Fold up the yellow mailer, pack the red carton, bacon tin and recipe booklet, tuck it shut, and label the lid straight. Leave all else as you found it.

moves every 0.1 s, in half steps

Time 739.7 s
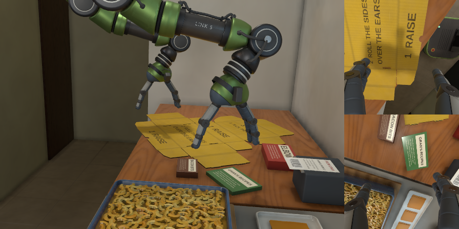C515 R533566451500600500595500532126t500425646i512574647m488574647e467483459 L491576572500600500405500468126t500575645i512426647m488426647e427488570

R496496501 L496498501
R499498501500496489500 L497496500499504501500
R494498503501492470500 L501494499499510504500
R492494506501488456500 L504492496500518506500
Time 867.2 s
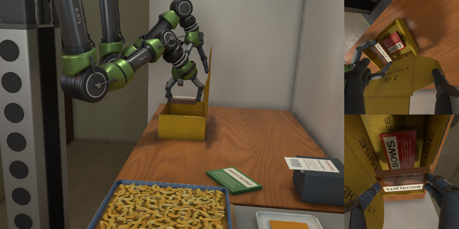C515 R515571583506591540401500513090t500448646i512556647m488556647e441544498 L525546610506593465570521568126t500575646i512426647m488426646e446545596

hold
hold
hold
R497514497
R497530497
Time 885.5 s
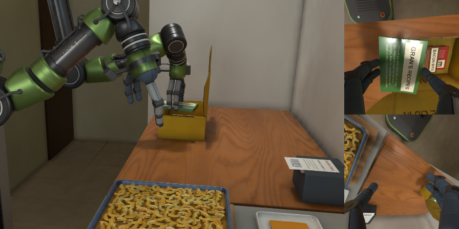C515 R486551460508593535446474580103t500440645i512559647m488559647e404545441 L508571560501600501528499596084t500549645i512448647m488448647e421544548

L533502618500478500500
L533502607500480500500
L528502586500484500500
L519500561500488500500
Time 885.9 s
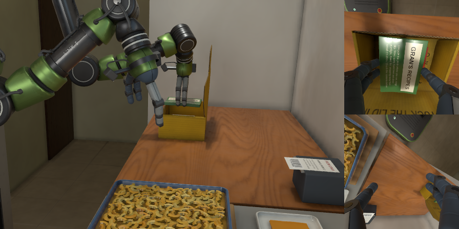C515 R486551460508593535446474580103t500440645i512559647m488559647e404545441 L514571580500600500515500599084t500549645i512448647m488448647e429543552

L510498535
L504498515
hold
hold
hold
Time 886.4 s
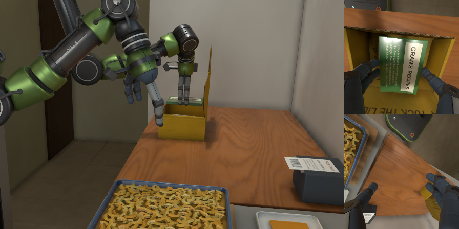C515 R486551460508593535446474580103t500440645i512559647m488559647e404545441 L515572584500600500513500599084t500549645i512448647m488448647e431542553

hold
hold
L497498497
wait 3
L499514499
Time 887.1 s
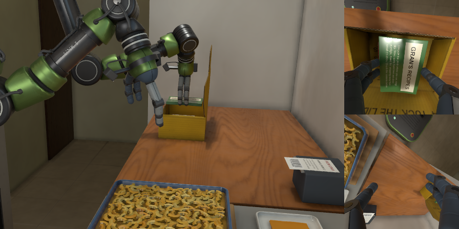C515 R486551460508593535446474580103t500440645i512559647m488559647e404545441 L515572583500600500513500599084t500549645i512448647m488448647e431542553

L499532499
L499548499
L497552500
L497548500
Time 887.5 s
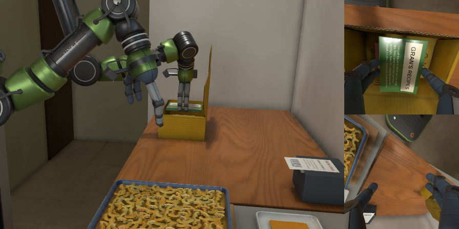C515 R486551460508593535446474580103t500440645i512559647m488559647e404545441 L515579583500600500513500599084t500549645i512448647m488448647e429542553

L497540500
L499528499
L499516499
L499508499
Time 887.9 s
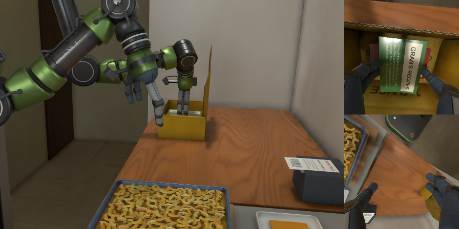C515 R486551460508593535446474580103t500440645i512559647m488559647e404545441 L515585583500600500513500599084t500549645i512448647m488448647e428543552

hold
hold
hold
Lt500494500i500505500m500505500
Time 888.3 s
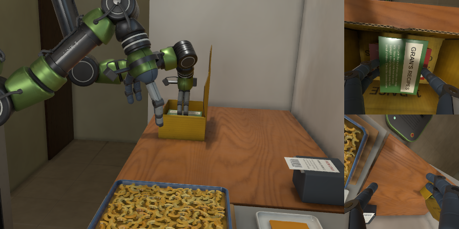C515 R486551460508593535446474580103t500440645i512559647m488559647e404545441 L515585583500600500513500599085t500549645i512448647m488448647e428543552

Lt500499500i500500501m500500501
Lt500502500i500499500m500499500
Lt500503500i500498500m500498500
Lt500504500i500497500m500497500
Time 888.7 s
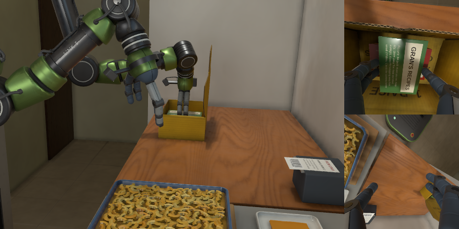C515 R486551460508593535446474580103t500440645i512559647m488559647e404545441 L515585583500600500513500599089t500552645i512446647m488446647e428543552

Lt500508500i500495500m500495500
Lt500506500i500497500m500497500
Li500499500m500499500
L497490500
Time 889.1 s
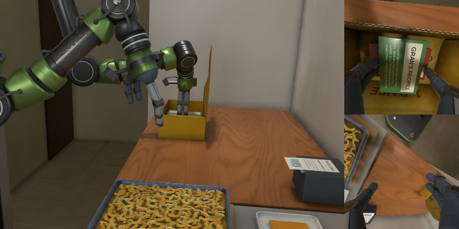C515 R486551460508593535446474580103t500440645i512559647m488559647e404545441 L515585583500600500513500599099t500558645i512442647m488442647e428543552

L497476500
L497456500
L499438499
L499432499
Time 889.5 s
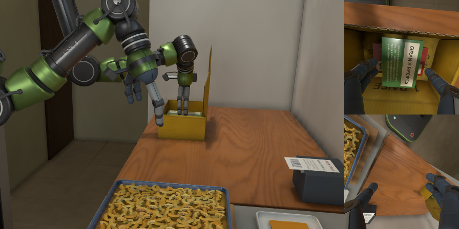C515 R486551460508593535446474580103t500440645i512559647m488559647e404545441 L515579583500600500513500599099t500558645i512442647m488442647e429543553

L499440499
L500458500
hold
hold
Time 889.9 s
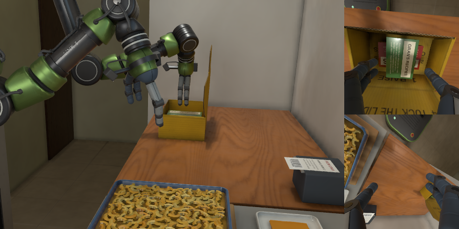C515 R486551460508593535446474580103t500440645i512559647m488559647e404545441 L515571583500600500513500599099t500558645i512442647m488442647e431542553

L497498500
hold
hold
L491494489497504497500
L483486478494510497500
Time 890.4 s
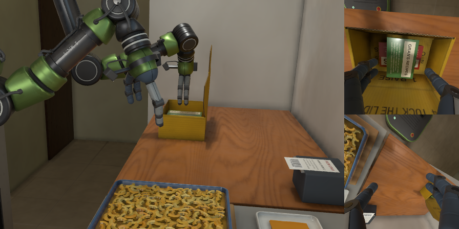C515 R486551460508593535446474580103t500440645i512559647m488559647e404545441 L515571583501600499514500599099t500558645i512442647m488442647e431542553

L467474454490522493500
L455464434484532490500
L446458420480538489500
L444454417479540490500
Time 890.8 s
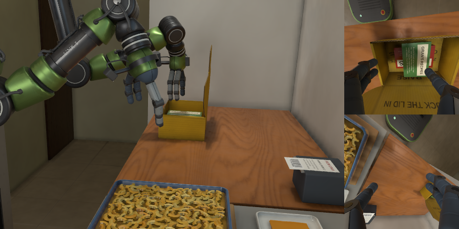C515 R486551460508593535446474580103t500440645i512559647m488559647e404545441 L507565571505599490532508594100t500558645i512442647m488442647e422544551

L445454416477540492500
L445456416479540493500
L445456416477540495500
L444456417477538495500
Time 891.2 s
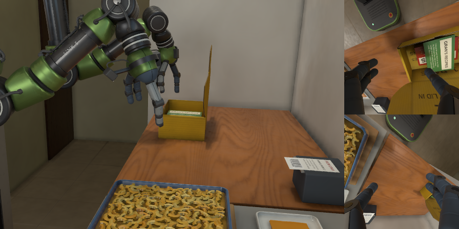C515 R486551460508593535446474580103t500440645i512559647m488559647e404545441 L498557556505597476554517582100t500558645i512442647m488442647e413545550

L448460424477536498500
L454464433480530500500
L468472450486524500500
L478482465489516500500
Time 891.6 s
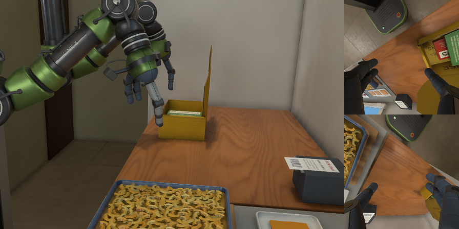C515 R486551460508593535446474580103t500440645i512559647m488559647e404545441 L491551545501594466568524569100t500558645i512442647m488442647e409545549

L487490482
L493496493
hold
hold
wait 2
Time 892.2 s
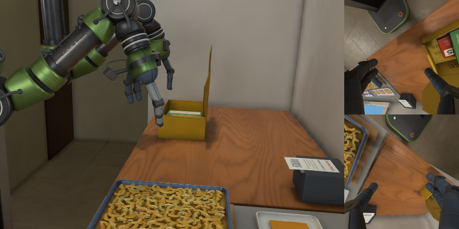C515 R486551460508593535446474580103t500440645i512559647m488559647e404545441 L490551543500593464569526567100t500558645i512442647m488442647e408545549

hold
L499500501
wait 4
B500505500
B500513500
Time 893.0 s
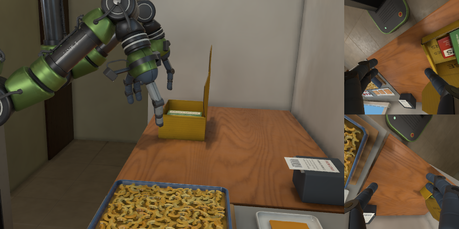C515 R486551460508593535446474580103t500440645i512559647m488559647e404545442 L490551544500593464569526567100t500558645i512442647m488442647e408545550

B500524500
B499533500
B499542500
B499550500
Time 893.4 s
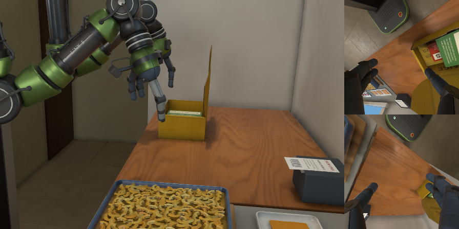C515 R487551473508593535446474580103t500440645i512559647m488559647e405545454 L491551556500593464569526567100t500558645i512442647m488442647e409545562

B499557499
B499562499
B499565500
B499568500
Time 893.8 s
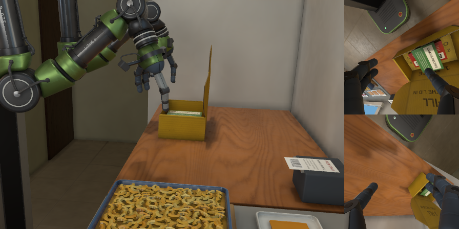C515 R490551498508593535446474580103t500440645i512559647m488559647e407545479 L494551581500593464569526567100t500558645i512442647m488442647e412545587

B499570500
B499570499
B499569500
B499566500
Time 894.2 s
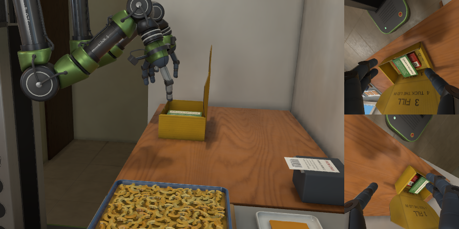C515 R492551527508593535446474580103t500440645i512559647m488559647e410545508 L496551611500593463570526567100t500558645i512442647m488442647e415545616

B499562500
B499556499
B499549500
B500541500
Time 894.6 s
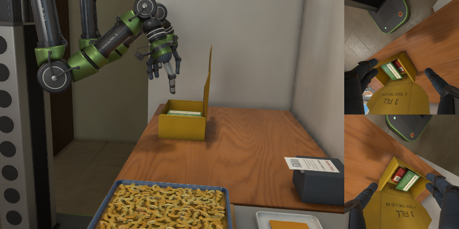C515 R495551552508593535446474580103t500440645i512559647m488559647e412545532 L499551635500593463570526567100t500558645i512442647m488442647e417545640

B500532500
B500523500
B499514500
hold
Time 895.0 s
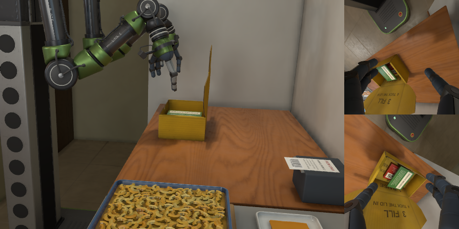C515 R496551562508593535446474580103t500440645i512559647m488559647e413545543 L500551645500593463569526567100t500558645i512442647m488442647e418545651

hold
hold
hold
hold
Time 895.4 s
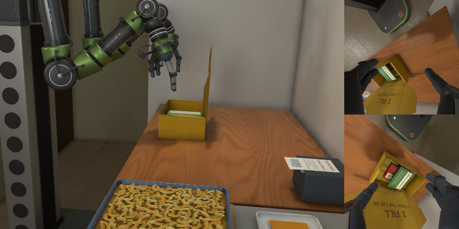C515 R495551561508593535446474580103t500440645i512559647m488559647e413545543 L500551645500593464570526567100t500558645i512442647m488442647e418545651

hold
hold
hold
hold
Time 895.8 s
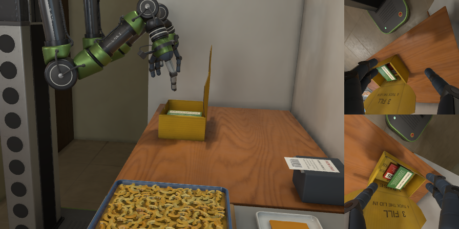C515 R496551562508593535446474580103t500440645i512559647m488559647e413545543 L500551645500593464570526567100t500558645i512442647m488442647e418545651

R507494493499498496500t500503500i500498500m500499500 L508496494501502496500t500497500i500502500m500502500
R517488486497496489500t500511500i500490500m500490500 L521494490501506490500t500488500i500510500m500510500
R529480470493492479500t500512500i500488500m500489500 L544490481504514482500t500487500i500512500m500511500
R540474453490488468500t500512500i500489500m500489500 L560486472505520472500t500488500i500512500m500511500
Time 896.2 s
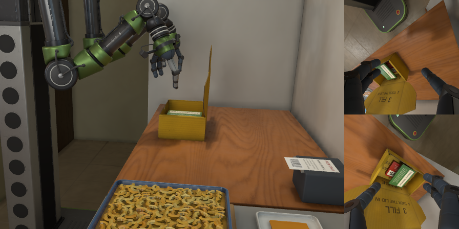C515 R498549560512593534443479579086t500448646i512551647m488552647e413545543 L503550644503593464573522565082t500549645i512450647m488450647e419545651

R547472437487486462500t500512500i500488500m500489500 L574482466507526465500t500488500i500512500m500512500
R551474427488482461500t500512500i500488500m500489500 L581480465505528460500t500488500i500512500m500512500
R553478423488480461500t500512500i500488500m500489500 L584482462502530460500t500488500i500512500m500512500
R554484421488478461500t500512500i500488500m500488500 L586482463499530460500t500495500i500512500m500512500
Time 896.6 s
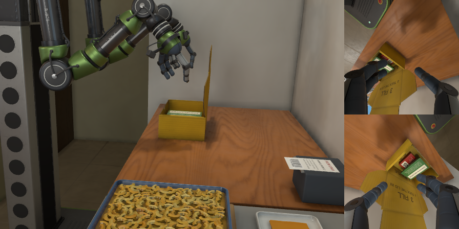C515 R508545548529591530432498574059t500463646i512537647m488539647e410545541 L517547638517592466585503552054t500535645i512464647m488463647e422545651

R557490424488478463500t500505500i500495500m500489500 L581482465499530460500t500495500i500505500m500505500
R557492430488478466500t500505500i500495500m500495500 L579482468497528460500t500496500i500505500m500505500
R553494437490480470500t500502500i500498500 L569484472495526465500i500502499m500502499
R544496446493482476500t500506499i500495499m500497499 L560488475495524470500i500502500m500503500
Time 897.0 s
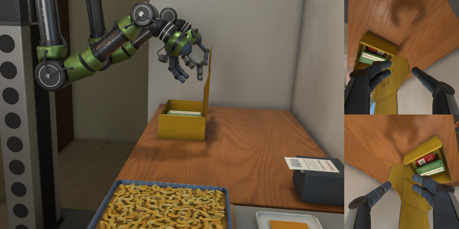C515 R518543535543585529425517563044t500470646i512531647m488530647e409545541 L532544632531587461592484537042t500530645i512471647m488470647e425545651

R535498458495488482500t500502499i500498499m500498499 L545490482497518477500t500496499i500503499m500503499
R525502474496492487500t500499500i500498500m500498500 L529496487498512484500t500499500i500501500m500501500
R516520498t500498500 L514516483497506492500t500501500
R509538517499498496500 L502536475
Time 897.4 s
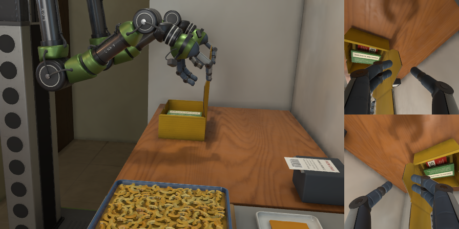C515 R524544530549582530423525558040t500471645i512528646m488528647e410545540 L539544629536583457592475529039t500528645i512472646m488472646e427545651

R506550528 L497550469
R506548528 L495548470
R505542524500500500500 L497542477
R505534521 L497536480
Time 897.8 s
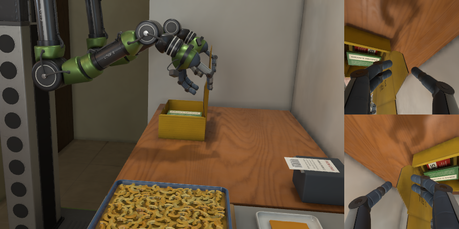C515 R525552534549582530422526558040t500471645i512528647m488528647e406545541 L539552624536582456592474529040t500529645i512472646m488472646e423545650

R503530517 L497530483
R503524514 L497522486
L497514492
L499506496
